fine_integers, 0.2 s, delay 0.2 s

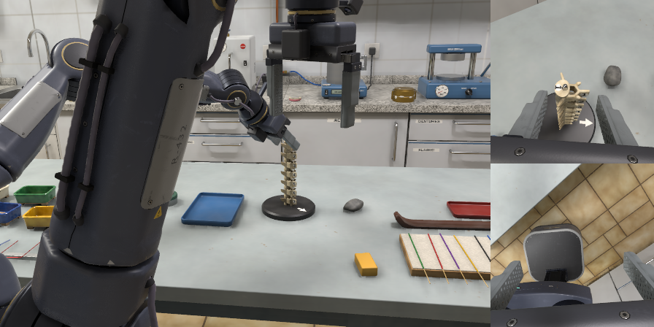R 443 -184 365, 0 0 -100, 0 -100 0, 110. L 781 123 191, 73 -7 -68, -11 -99 0, 53. Camera -86 -553 506, 69 65 -32, 68 -74 -3
44343,-18364,36479,31413,-6,-39,11000,78140,12314,19054,28397,-1526,12417,5286

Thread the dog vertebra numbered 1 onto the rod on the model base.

44291,-18356,36496,31410,-5,-17,11000,72974,12865,25976,28410,-1543,12418,5287
